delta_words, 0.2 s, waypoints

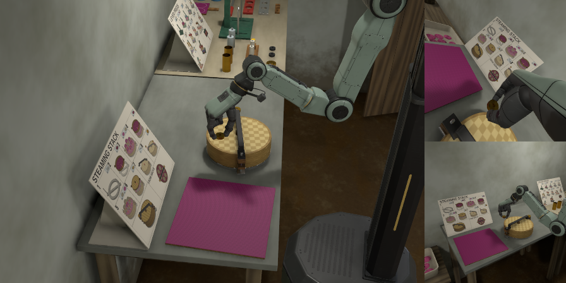R 23 1065 1473, -1 100 1, -94 -1 -33, 12, tips 20 35 149, 21 79 150, 9 54 76, -14 51 67. Base. Camera 1214, 0 60 80, 100 0 0

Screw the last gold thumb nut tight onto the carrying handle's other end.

R right 49 down 3 near 25 ccw 4 tipright 1 close 12t501512497i501488497m500500500r500500500 B500500500
